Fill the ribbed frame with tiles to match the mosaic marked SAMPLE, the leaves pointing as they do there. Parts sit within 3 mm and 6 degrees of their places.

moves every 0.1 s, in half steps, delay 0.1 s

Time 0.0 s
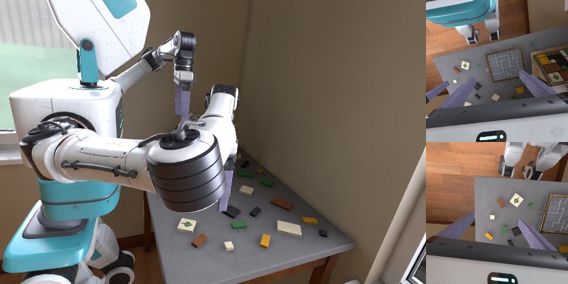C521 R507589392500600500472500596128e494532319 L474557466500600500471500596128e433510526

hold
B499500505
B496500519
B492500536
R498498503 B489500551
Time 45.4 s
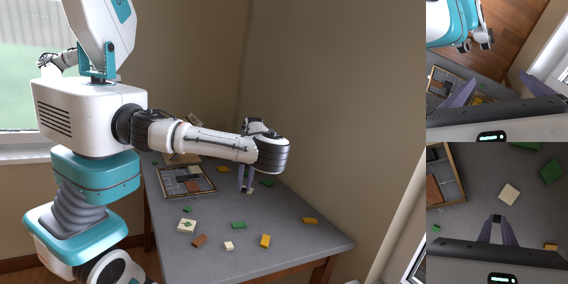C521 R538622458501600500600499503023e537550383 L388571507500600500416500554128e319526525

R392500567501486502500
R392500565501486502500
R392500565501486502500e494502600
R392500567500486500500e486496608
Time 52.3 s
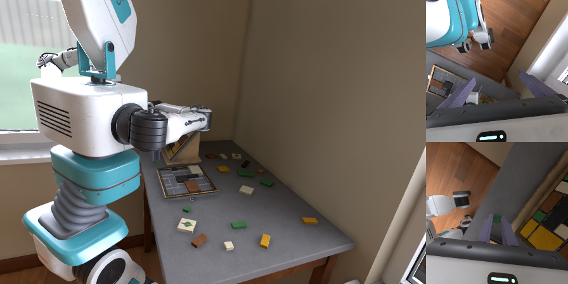C521 R437628519500600500570500571023e493556468 L388571507500600500416500554128e319526525

R544478408498444499500
R550486400498438499500
R551496398498438499500
R551502398498438499500
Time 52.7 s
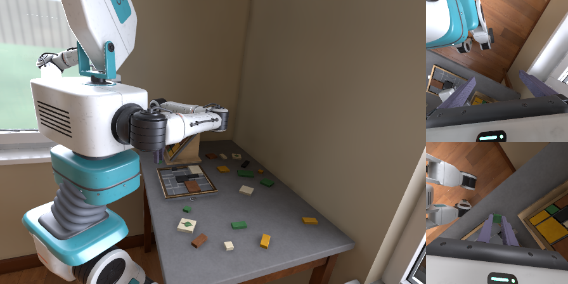C521 R446622501500600501538499593023e509553459 L388571507500600500416500554128e319526525

R550502398496436499500
R549500396496436499500
R548502401498440499500
R538510422498452499500
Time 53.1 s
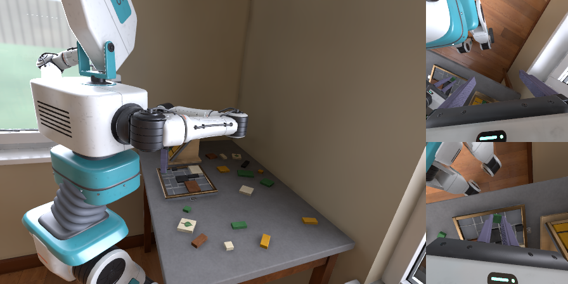C521 R457622478500600501490499600023e524552443 L388571507500600500416500554128e319526525

R527516449498468499500
R515516473498484499500
R505512490498494501500
R499508498
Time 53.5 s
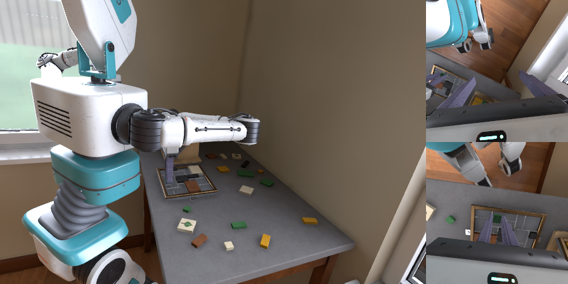C521 R464625465500600500465500594023e531553432 L388571507500600500416500554128e319526525

R500504500
R500502500
hold
hold
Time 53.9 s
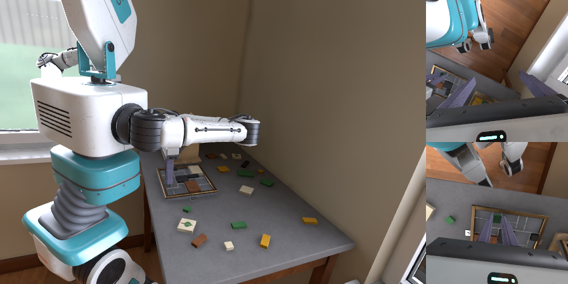C521 R464626465500600500464500593023e531554432 L388571507500600500416500554128e319526525

R500510500e502498499
R502518499
R502520499
R500520500
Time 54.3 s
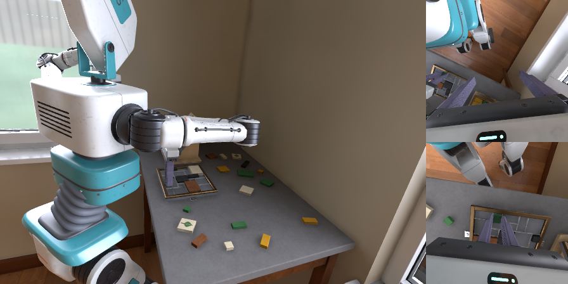C521 R464629465500600500464500593023e531554432 L388571507500600500416500554128e319526525

R500512500
R500504500
hold
hold
R500502500500500500510
R500500500500500500509
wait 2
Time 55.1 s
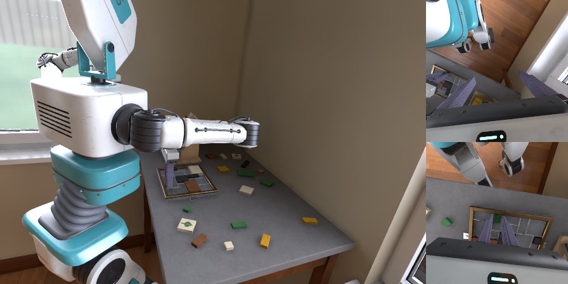C521 R464630465500600500464500593023e531555432 L388571507500600500416500554128e319526525

hold
hold
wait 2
R504482499
R510466499500500500510
